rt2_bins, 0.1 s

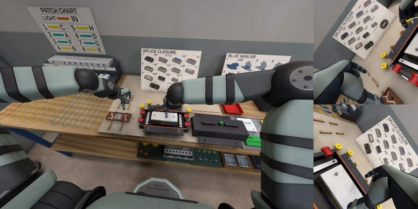R 492 -3 129, -1 -1 -100, 99 12 -1, 48, tips 13 -4 104, 13 77 106, 5 37 62, -8 34 55. L 493 208 166, 1 0 -100, -99 12 -1, 48, tips 13 4 105, 12 -78 105, 5 -37 63, -9 -34 55. Base. Head 6 49. Camera 130 11 583, 65 7 -75, 10 -99 0

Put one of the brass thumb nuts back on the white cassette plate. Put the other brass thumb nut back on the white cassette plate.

0 138 124 127 129 128 153 141 128 130 128 128 125 128 128 128 128 128 128 128 137 115 124 130 128 103 146 128 126 128 128 131 128 128 128 128 128 128 128 128 128 128 128 128
